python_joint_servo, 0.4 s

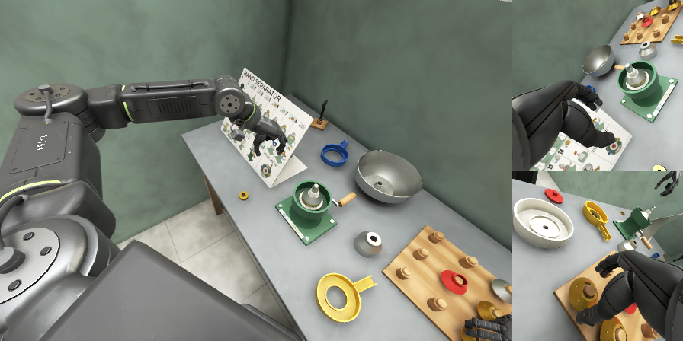R joints 81 84 -120 89 138 -52 -108, 356 -425 825, 0 0 -100, 15 99 0, 69, tips 13 -2 104, 20 81 105, 5 80 105, -8 33 55, -18 33 50. L joints 85 64 -90 112 88 -49 -3, 502 196 1001, 0 0 -100, -64 77 0, 46, tips 12 -10 105, 20 -68 105, 5 -69 105, -8 -34 55, -18 -33 50. Torso joints 751. Base. Head 28 50. Camera 121 35 1416, 56 30 -77, 47 -88 0
right.servo_j([1.413, 1.465, -2.098, 1.546, 2.403, -0.908, -1.877])
right.gripper.move(0.069)
right.move_thumb(0.013, -0.002, 0.104)
right.move_index(0.020, 0.081, 0.105)
right.move_middle(0.005, 0.080, 0.105)
right.move_ring(-0.008, 0.033, 0.055)
right.move_little(-0.018, 0.033, 0.050)
left.servo_j([1.489, 1.121, -1.577, 1.947, 1.543, -0.860, -0.058])
left.gripper.move(0.046)
left.move_thumb(0.012, -0.010, 0.105)
left.move_index(0.020, -0.068, 0.105)
left.move_middle(0.005, -0.069, 0.105)
left.move_ring(-0.008, -0.034, 0.055)
left.move_little(-0.018, -0.033, 0.050)
torso.move(0.751)
base.move(0.000, 0.000, 0.000)
head.move(0.486, 0.880)

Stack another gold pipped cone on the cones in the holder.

right.servo_j([1.413, 1.464, -2.097, 1.552, 2.399, -0.904, -1.870])
right.gripper.move(0.070)
right.move_middle(0.005, 0.081, 0.105)
left.move_index(0.020, -0.069, 0.105)
left.move_little(-0.017, -0.033, 0.050)
